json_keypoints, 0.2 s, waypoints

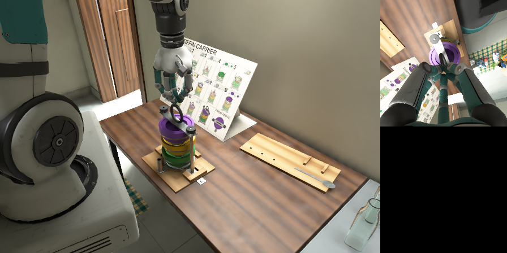R 390 259 1015, 0 0 -100, -42 91 0, 8, tips 0 -12 146, 12 -4 146, 8 10 146, -7 9 146, -12 -4 146. Base. Camera 133 -368 1384, 35 74 -57, 89 -45 -3
{"arm": {"points": [389.8, 258.8, 1134.7, 395.8, 245.6, 1014.8, 384.0, 271.5, 1014.7], "thumb": [0.0, -12.2, 146.0], "index": [11.6, -3.6, 146.2], "middle": [7.7, 10.4, 145.7], "ring": [-6.7, 9.4, 146.1], "little": [-11.8, -4.0, 146.1]}, "base": [0.0, 0.0, 0.000]}

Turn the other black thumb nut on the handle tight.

{"arm": {"points": [386.2, 273.3, 1134.8, 396.2, 264.5, 1014.9, 376.3, 281.4, 1014.8], "thumb": [0.0, -10.4, 146.5], "index": [10.6, -3.6, 145.2], "middle": [7.1, 10.1, 146.3], "ring": [-5.7, 8.4, 145.1], "little": [-10.8, -3.0, 145.1]}}
